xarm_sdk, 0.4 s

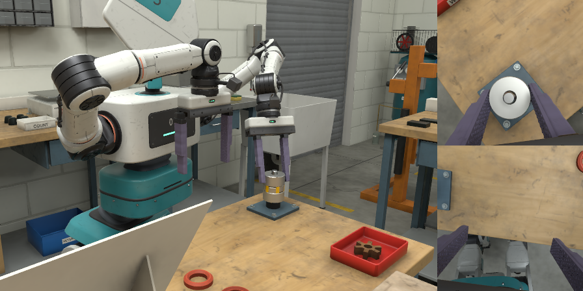R 330 -112 172, 0 0 -100, -22 -98 0, 128. L 421 86 94, 25 -23 -94, -68 -73 0, 57. Base. Camera 895 -916 473, -53 81 -25, 84 55 1
right.set_servo_cartesian([330.4, -112.0, 172.1, 179.9, 0.0, -12.6])
right.set_gripper_position(847)
left.set_servo_cartesian([421.2, 86.4, 93.7, -179.9, -20.2, -43.1])
left.set_gripper_position(381)
base.move(0.0, 0.0, 0.0)

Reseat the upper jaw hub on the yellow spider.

right.set_servo_cartesian([330.4, -112.0, 172.2, 179.9, 0.0, -12.6])
right.set_gripper_position(850)
left.set_servo_cartesian([420.4, 85.8, 92.7, -179.9, -20.2, -43.1])
left.set_gripper_position(590)
